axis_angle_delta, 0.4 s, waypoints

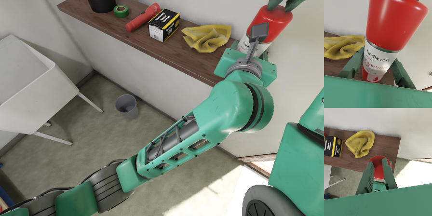R 626 -52 1390, 46 13 -88, 28 -96 0, 22. L 627 -55 1286, 97 -5 -23, -5 -100 0, 65. Base. Camera 255 27 1533, 38 19 -91, 45 -89 0

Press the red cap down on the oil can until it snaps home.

right position: 0.0 0.0 -1.4; rotation: -0.11 0.99 -0.02 0.6
left position: 0.0 0.0 -0.5; rotation: 0.05 1.00 0.03 0.2; gripper: 5.0
